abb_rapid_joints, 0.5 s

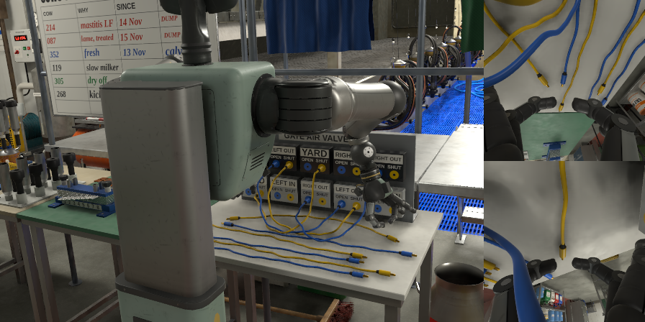R joints 86 17 -118 61 -81 0 162, 591 -278 44, -10 -35 -93, 90 -44 7, 21, tips 0 -20 129, 23 103 129, 0 19 131, -23 103 129. L joints 100 21 -125 90 -75 14 161, 506 209 101, -18 22 -96, -98 -12 16, 21, tips 0 20 129, 23 -103 128, 0 -19 130, -23 -103 129. Torso joints 763. Base. Camera -842 -633 668, 83 49 -27, 50 -87 -6
T_ROB_R: MoveAbsJ [86.1,17.2,-118.4,60.8,-80.9,0.0,162.1], vmax, fine, tool0;
T_ROB_R: g_MoveTo 20.9;
T_ROB_R: Set_thumb [0.0,-20.1,129.0];
T_ROB_R: Set_index [23.0,102.6,129.0];
T_ROB_R: Set_middle [0.0,18.5,130.9];
T_ROB_R: Set_ring [-23.0,103.0,128.9];
T_ROB_L: MoveAbsJ [100.1,20.9,-125.0,90.0,-75.0,13.8,161.2], vmax, fine, tool0;
T_ROB_L: g_MoveTo 21.1;
T_ROB_L: Set_thumb [0.0,20.2,128.8];
T_ROB_L: Set_index [23.0,-103.5,128.4];
T_ROB_L: Set_middle [0.0,-18.7,130.3];
T_ROB_L: Set_ring [-23.0,-102.7,129.0];
Set_torso [762.8];
Set_base [0.0,0.0,0.0];

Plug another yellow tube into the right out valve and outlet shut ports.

T_ROB_R: MoveAbsJ [86.0,17.0,-118.4,60.3,-81.0,0.4,161.9], vmax, fine, tool0;
T_ROB_R: Set_thumb [0.0,-20.5,129.1];
T_ROB_R: Set_index [23.0,102.4,129.3];
T_ROB_R: Set_middle [0.0,18.4,130.9];
T_ROB_R: Set_ring [-23.0,102.8,129.1];
T_ROB_L: MoveAbsJ [97.7,20.6,-126.1,85.7,-75.4,8.6,169.7], vmax, fine, tool0;
T_ROB_L: Set_thumb [0.0,20.0,128.8];
T_ROB_L: Set_index [23.0,-102.8,129.0];
T_ROB_L: Set_middle [0.0,-19.5,130.4];
T_ROB_L: Set_ring [-23.0,-103.0,129.4];
Set_base [0.2,0.2,0.0];
